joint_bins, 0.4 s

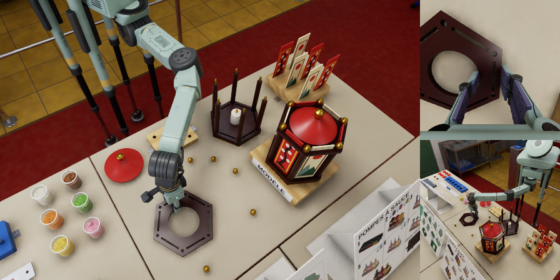R joints 12 101 99 55 75 89 48, 739 -428 19, 0 0 -100, -91 42 0, 42. Torso joints 582. Base. Camera 1018 -648 902, -30 46 -84, 82 57 2

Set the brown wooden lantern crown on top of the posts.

120 140 121 136 122 138 127 69 128 128 128 128
